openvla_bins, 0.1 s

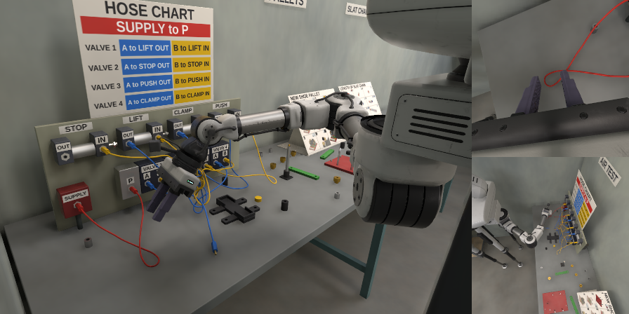R -188 127 696, -53 85 -3, -55 -33 77, 33. Base. Camera 504, 2 -93 -36

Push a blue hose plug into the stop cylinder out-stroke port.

141 132 135 131 106 119 76 128 128 128
